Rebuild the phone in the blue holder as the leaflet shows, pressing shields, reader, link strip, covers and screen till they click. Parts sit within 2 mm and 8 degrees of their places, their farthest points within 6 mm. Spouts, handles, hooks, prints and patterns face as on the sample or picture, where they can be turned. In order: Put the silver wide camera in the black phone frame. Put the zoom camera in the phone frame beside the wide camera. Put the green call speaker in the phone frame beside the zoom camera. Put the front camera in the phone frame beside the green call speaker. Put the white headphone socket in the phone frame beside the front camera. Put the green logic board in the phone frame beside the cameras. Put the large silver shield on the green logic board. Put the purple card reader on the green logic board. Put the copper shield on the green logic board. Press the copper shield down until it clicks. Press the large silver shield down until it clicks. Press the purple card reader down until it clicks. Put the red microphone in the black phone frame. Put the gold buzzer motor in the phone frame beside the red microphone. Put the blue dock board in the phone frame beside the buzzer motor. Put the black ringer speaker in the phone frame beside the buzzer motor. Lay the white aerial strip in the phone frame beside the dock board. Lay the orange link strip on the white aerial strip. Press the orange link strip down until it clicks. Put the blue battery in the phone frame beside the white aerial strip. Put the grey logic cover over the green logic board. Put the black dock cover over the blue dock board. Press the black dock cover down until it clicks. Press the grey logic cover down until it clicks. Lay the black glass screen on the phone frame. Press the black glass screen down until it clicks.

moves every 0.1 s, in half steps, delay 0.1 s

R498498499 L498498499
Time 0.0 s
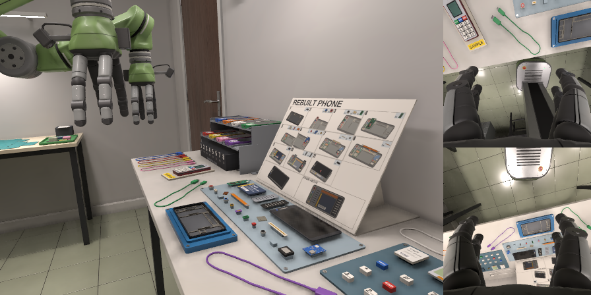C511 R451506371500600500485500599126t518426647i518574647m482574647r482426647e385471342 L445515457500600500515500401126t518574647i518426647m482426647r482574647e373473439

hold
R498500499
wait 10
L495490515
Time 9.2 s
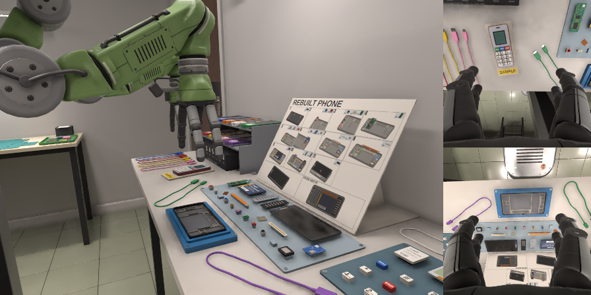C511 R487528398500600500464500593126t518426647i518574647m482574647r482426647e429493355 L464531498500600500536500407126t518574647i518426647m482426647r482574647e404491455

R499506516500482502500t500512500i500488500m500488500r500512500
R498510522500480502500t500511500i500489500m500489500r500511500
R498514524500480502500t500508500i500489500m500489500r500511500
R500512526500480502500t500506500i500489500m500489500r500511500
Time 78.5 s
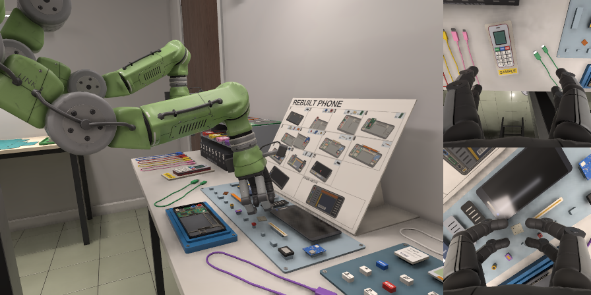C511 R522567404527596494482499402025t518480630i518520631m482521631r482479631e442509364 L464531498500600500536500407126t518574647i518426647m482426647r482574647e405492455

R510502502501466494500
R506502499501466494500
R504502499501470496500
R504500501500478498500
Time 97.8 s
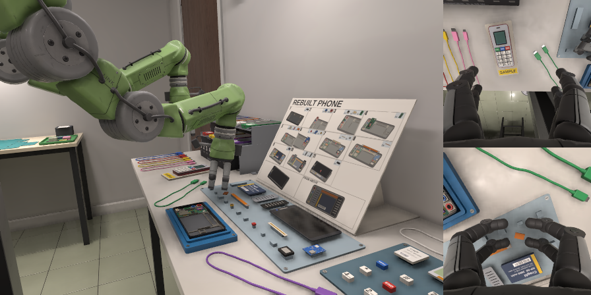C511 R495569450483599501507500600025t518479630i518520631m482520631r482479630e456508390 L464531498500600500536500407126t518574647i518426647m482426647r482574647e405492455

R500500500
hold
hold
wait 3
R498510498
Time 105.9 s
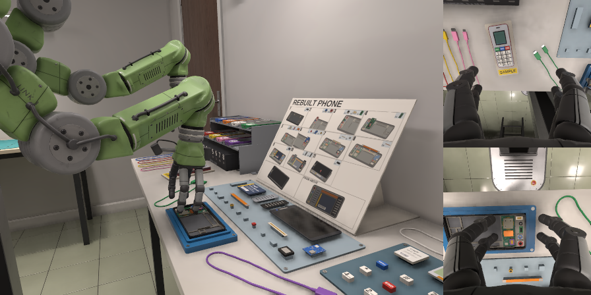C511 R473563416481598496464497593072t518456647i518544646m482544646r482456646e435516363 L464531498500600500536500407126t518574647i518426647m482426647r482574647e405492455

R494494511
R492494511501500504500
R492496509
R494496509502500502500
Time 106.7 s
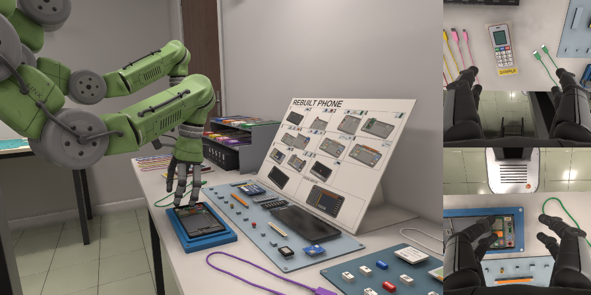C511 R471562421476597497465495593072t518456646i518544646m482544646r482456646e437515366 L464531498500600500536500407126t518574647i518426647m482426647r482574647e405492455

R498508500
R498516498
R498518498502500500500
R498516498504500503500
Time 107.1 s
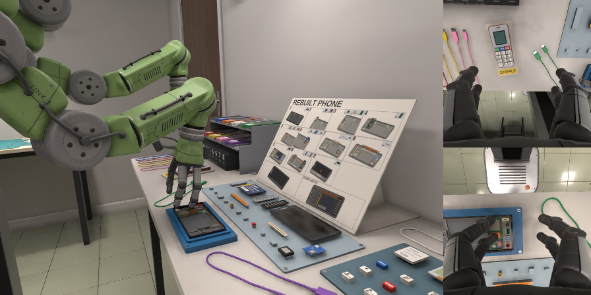C511 R471564422475597497465494593072t518456646i518544646m482544646r482455646e437516366 L464531498500600500536500407126t518574647i518426647m482426647r482574647e405492455

R498516498504500503500
R496518497503500505500
Rr500501502
Rr500502503
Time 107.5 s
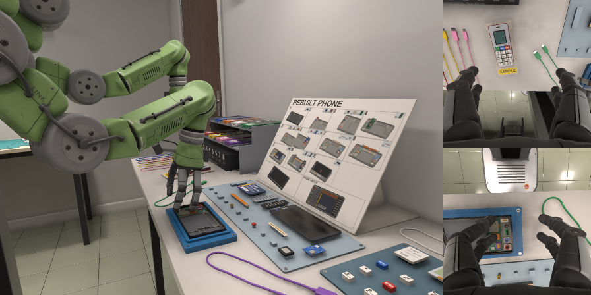C511 R471565422475597499466492594072t518456646i518544646m482544646r482454644e437517366 L464531498500600500536500407126t518574647i518426647m482426647r482574647e405492455

Rr500503503
Rr500503504e494476489
hold
Rr500503504
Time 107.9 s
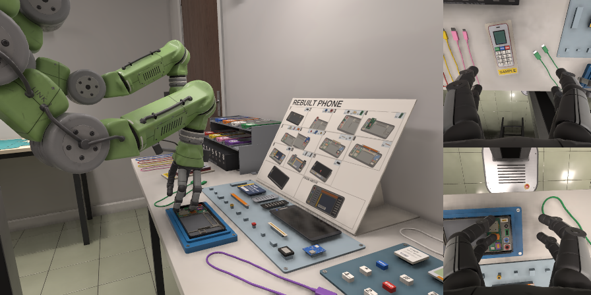C511 R471565422476597498466493594072t518456646i518544646m482544646r482454645e437517366 L464531498500600500536500407126t518574647i518426647m482426647r482574647e405492455

hold
R497510493r500504503
R499496496501498504500r500504503
R493486495500498502500
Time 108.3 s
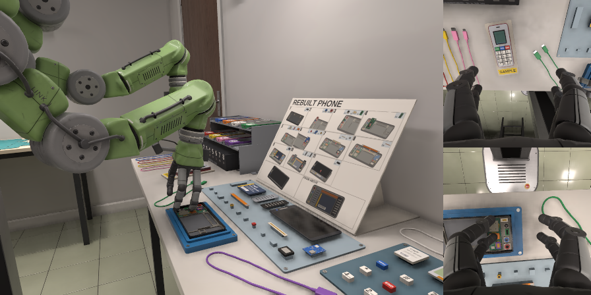C511 R471565422476597497465494594072t518456646i518544646m482544646r482455647e437516366 L464531498500600500536500407126t518574647i518426647m482426647r482574647e405492455

R481486491
R474492488502500500500r500499499
R474496488r500498498
R483502491
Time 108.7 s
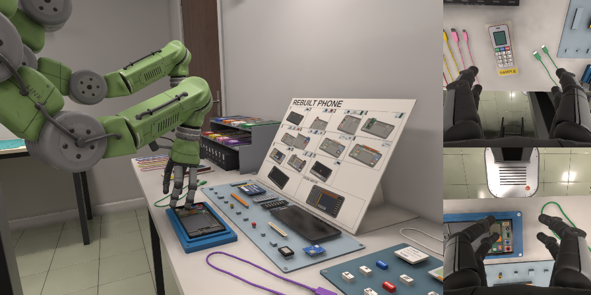C511 R467563420476597497465494593072t518456646i518544646m482544646r482457648e434516363 L464531498500600500536500407126t518574647i518426647m482426647r482574647e405492455

R492508497
R498512500
R500514500502500502500
R498516498504500503500
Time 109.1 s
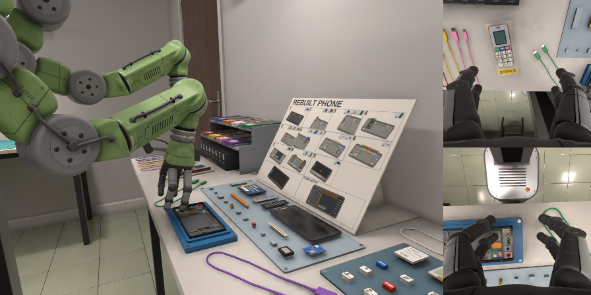C511 R466565420475597497465494593072t518456646i518544646m482544646r482456647e434517363 L464531498500600500536500407126t518574647i518426647m482426647r482574647e405492455

R497516495503500505500
R497518495503500505500
hold
hold
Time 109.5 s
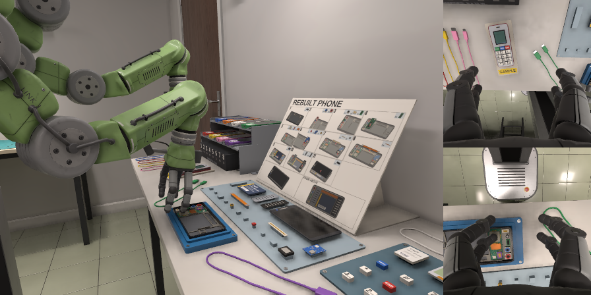C511 R466565420475597498466493594072t518456646i518544646m482544646r482455645e434518363 L464531498500600500536500407126t518574647i518426647m482426647r482574647e405492455

Rr500502503
R497512495
R497496495501498504500
R503484496500498502500r500502503
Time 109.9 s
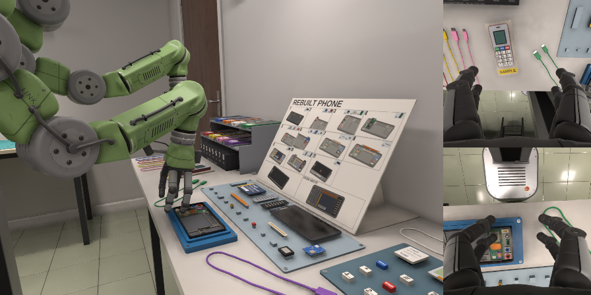C511 R466565420476597498466494594072t518456646i518544646m482544646r482455646e434517363 L464531498500600500536500407126t518574647i518426647m482426647r482574647e405492455

R513484504
R522490512r500500499
R532496517500500500500
R535498520
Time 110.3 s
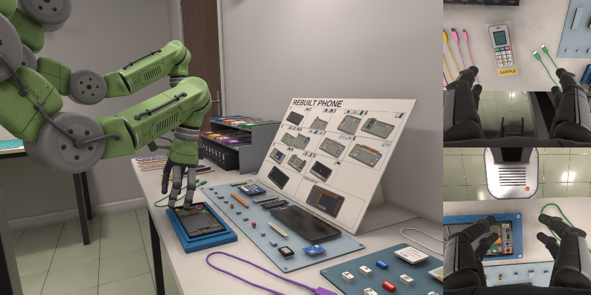C511 R469563421475597497465494594072t518456646i518544646m482544646r482456648e436516365 L464531498500600500536500407126t518574647i518426647m482426647r482574647e405492455

R528498517
R517502509
R506506501
R500510498
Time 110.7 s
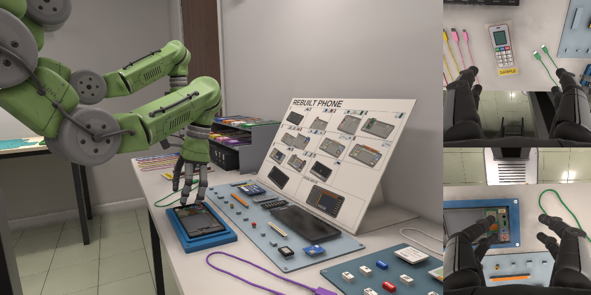C511 R475563425475597497465494594072t518456646i518544646m482544646r482456646e440515370 L464531498500600500536500407126t518574647i518426647m482426647r482574647e405492455

R496514497502500500500
R496514499504500503500
R498516498506500503500
R497518495505500505500
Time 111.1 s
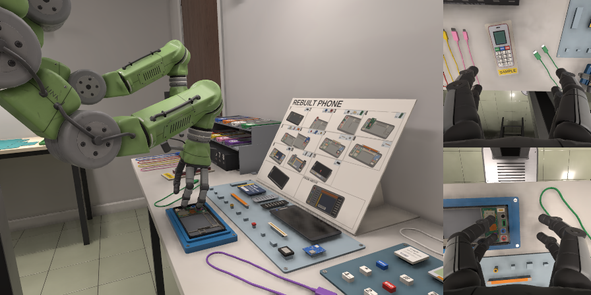C511 R475565425475597498465493594072t518456646i518544646m482544646r482454645e440516369 L464531498500600500536500407126t518574647i518426647m482426647r482574647e405492455

Rr500502502
Rr500502503
Rr500503504
R497516495
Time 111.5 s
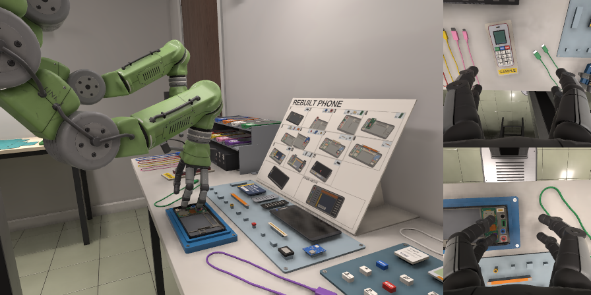C511 R475565425475597499466493594072t518456646i518544646m482544646r482454644e440516369 L464531498500600500536500407126t518574647i518426647m482426647r482574647e405492455

hold
Rr500504504
hold
hold
hold
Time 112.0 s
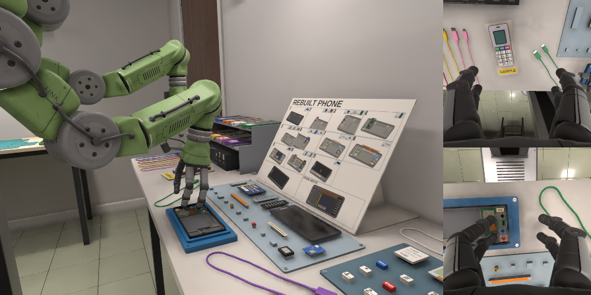C511 R475565425476597498466493594072t518456646i518544646m482544646r482454646e440516370 L464531498500600500536500407126t518574647i518426647m482426647r482574647e405492455

Rr500504503
Rr500505503
hold
hold
hold
hold
Rr500505502
Rr500506502
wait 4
Rr500506502
hold
hold
hold
Rr500507502
hold
R497518495
R497504495503498505500
R499486496500496502500t500502498i500498498m500498498r500506501
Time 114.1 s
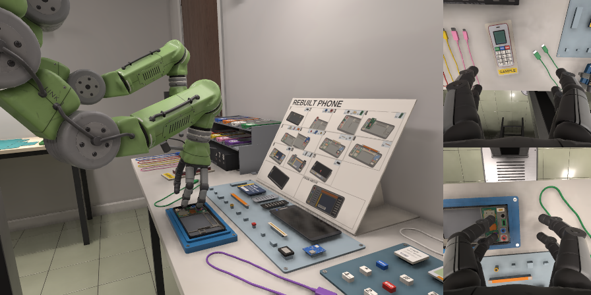C511 R475565425476597497466494594072t518456646i518544646m482544646r482456647e440516370 L464531498500600500536500407126t518574647i518426647m482426647r482574647e405492455

R503480492500488502500t500506492i500492490m500492490r500507491
R510484485502478500500t500510488i500488485m500488485r500509483
R518492477502470500500t500512487i500489487m500489487
R525496470500464498500t500509491i500490492m500490492r500507490
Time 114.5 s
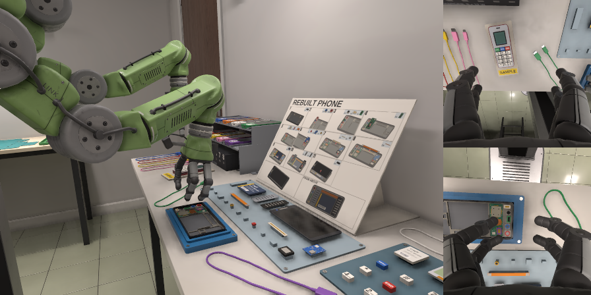C511 R478562422477597493452494588050t518466635i518532633m482532633r482468634e441513370 L464531498500600500536500407126t518574647i518426647m482426647r482574647e405492455

R532498467500464498500t500506495i500490497m500490497r500509496
R534498465500464498500i500489499m500490499r500510499
R534500467500464498500t500502499i500488500m500488500r500512500
R534500467499464496500t500505500i500495500m500493500r500511500
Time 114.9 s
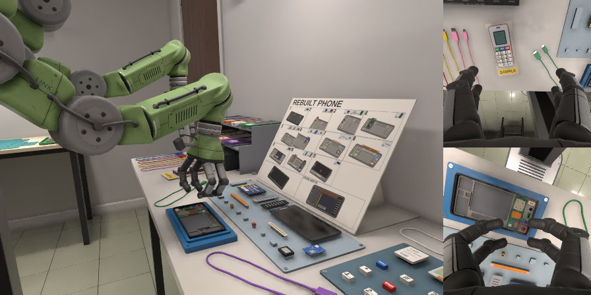C511 R485562415481597488430495571032t518472630i518520631m482521631r482478631e442510369 L464531498500600500536500407126t518574647i518426647m482426647r482574647e405492455

R534500465499464496500t500509500i500495500m500495500r500505500
R534502465500462498500t500512500i500496500m500496500r500504500
R534504465500462498500t500499499i500497499m500497499r500502499
R536504467501464496500t500500499i500494498m500493498r500507498
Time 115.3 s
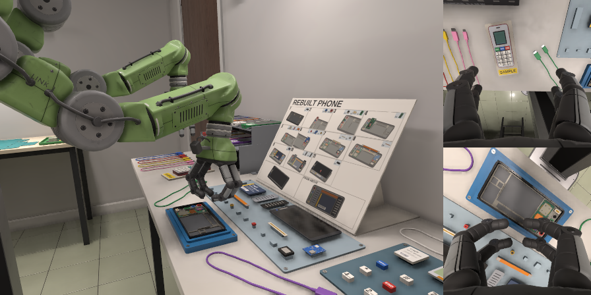C511 R493562407486598483413496548017t518482630i518515630m482515631r482485630e443508368 L464531498500600500536500407126t518574647i518426647m482426647r482574647e405492455

R536504467501464496500t500501500i500499500m500499500r500501500
R536506467500464498500t500506501
R534508467500464498500t500501501i500501501r500498501
R534508467501464496500t500502499i500497499m500498499r500502499
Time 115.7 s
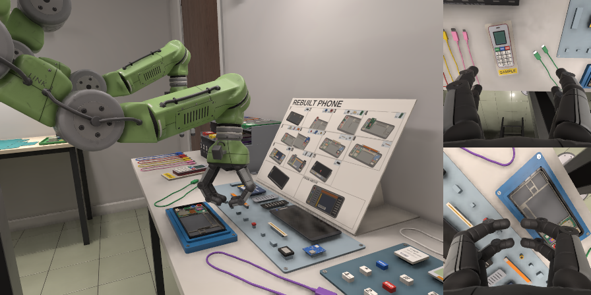C511 R502564400492598481403497523014t518484631i518513630m482513630r482487630e444508367 L464531498500600500536500407126t518574647i518426647m482426647r482574647e405492455

R536508467503464496500t500502500i500501500m500501500r500499500
R535510469502464498500
R533510471500464498500i500502501r500498501
R530510475501464496500
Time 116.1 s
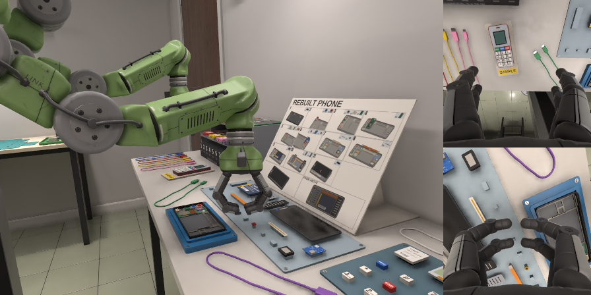C511 R510566394499598481400498495013t518485631i518514630m482514630r482486630e445509365 L464531498500600500536500407126t518574647i518426647m482426647r482574647e405492455

R526510480503464496500
R521510483502464498500
R514508486502470498500
R510508491502476498500
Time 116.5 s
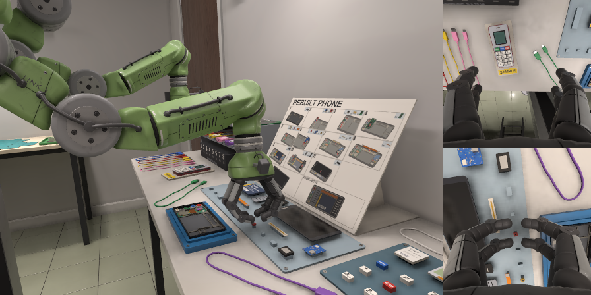C511 R515568390504599483404499471013t518485631i518514631m482514630r482486631e445509364 L464531498500600500536500407126t518574647i518426647m482426647r482574647e405492455

R507506495500484498500
hold
hold
hold
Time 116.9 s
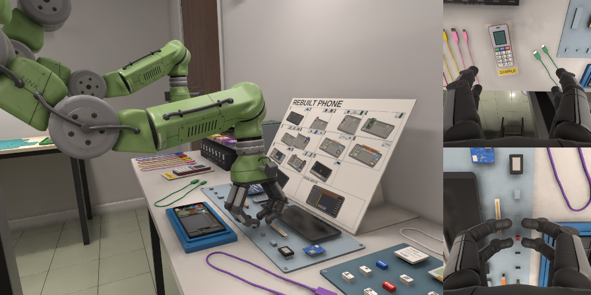C511 R516569390506599484407500462013t518485631i518514631m482514630r482486631e444510363 L464531498500600500536500407126t518574647i518426647m482426647r482574647e405492455

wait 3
R498504500500502500500
R496508499
R498508500
R498506498
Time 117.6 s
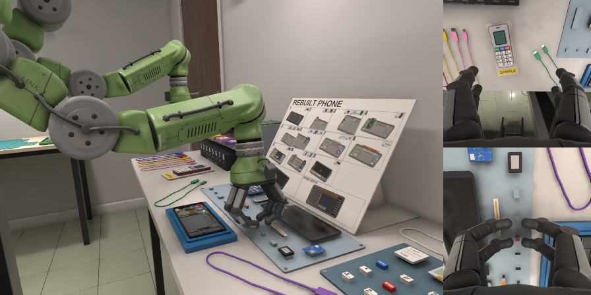C511 R516570390506599484407500463013t518485631i518514631m482514630r482486631e444510363 L464531498500600500536500407126t518574647i518426647m482426647r482574647e405492455

hold
R498502498
Rt500503500i500497500m500498500r500503500
Rt500506500i500495500m500496500r500505500
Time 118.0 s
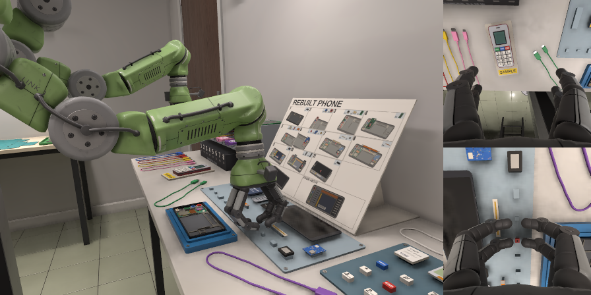C511 R516571390506599484407500463012t518486631i518514631m482514630r482486631e444510363 L464531498500600500536500407126t518574647i518426647m482426647r482574647e405492455

Ri500495500
Rt500504500i500495500m500495500r500505500
Rt500504500i500495500m500496500r500505500
Ri500495500m500496500r500505500
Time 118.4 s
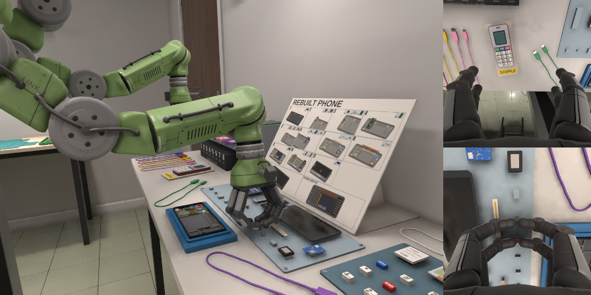C511 R516571390506599484407500463000t518492631i518508631m482510631r482491631e444510363 L464531498500600500536500407126t518574647i518426647m482426647r482574647e405492455

Rt500504500m500501500r500500499
Rt500500499i500498498m500497498r500503498
Rt500500498i500497497m500496497r500504497
Rt500502498i500496497m500494498r500505498
